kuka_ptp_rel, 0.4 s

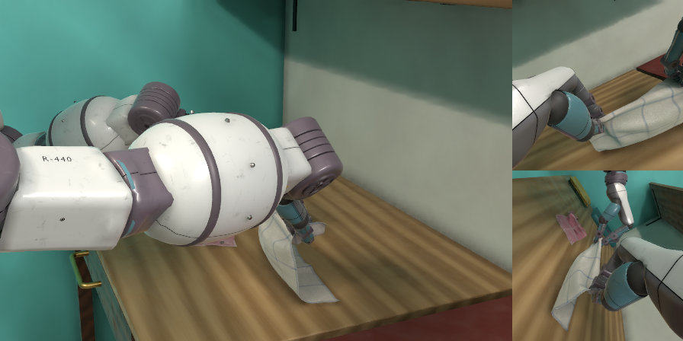R joints 43 56 -44 96 106 -48 -89, 664 -256 128, 42 21 -88, -3 97 22, 0, tips 18 50 153, 30 61 154, 7 63 156. L joints 25 13 -38 112 -10 -64 47, 650 -60 126, 33 -22 -92, -94 1 -34, 0, tips 20 -48 153, 30 -63 155, 5 -60 153. Torso joints 552. Base. Camera 288 -1158 543, 30 91 -30, 95 -31 1

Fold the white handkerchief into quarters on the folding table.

R: PTP_REL {A1 -6.05, A2 2.72, A3 0.26, A4 3.46, A5 1.30, A6 4.60, A7 -3.97}
L: PTP_REL {A1 -5.33, A2 -0.31, A3 -1.44, A4 1.56, A5 -6.12, A6 0.51, A7 1.97}
